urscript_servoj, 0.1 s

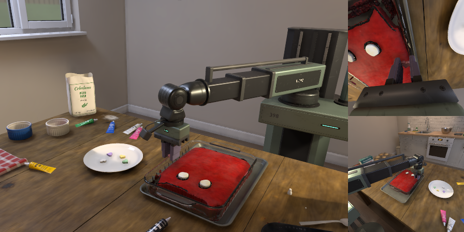R joints 25 115 115 0 -90 -20, 619 -269 80, 0 -1 -100, -8 -100 1, 19. Torso joints 553. Camera 1282 133 495, -80 -48 -35, -52 85 3
servoj([0.4401, 0.115, 0.115, -0.0058, -1.5712, -0.3573])
rq_move(204)
set_torso([0.553])

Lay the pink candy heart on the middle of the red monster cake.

servoj([0.3758, 0.098, 0.098, -0.0012, -1.5752, -0.2939])
rq_move(255)
